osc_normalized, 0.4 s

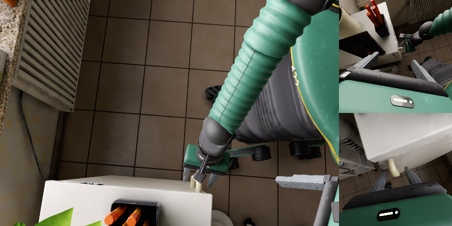R 472 229 765, 15 43 -89, 94 -34 0, 61. L 372 288 1068, 47 -7 -88, -59 -77 -25, 110. Base. Camera 552 189 1593, -3 -20 -98, -99 13 0

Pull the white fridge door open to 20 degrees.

[0.012, 0.026, -0.065, 0.004, 0.002, 0.002, 0.33, 0.000, 0.000, 0.000, 0.000, 0.000, 0.000, -1.00, 0.000, 0.000, 0.000]
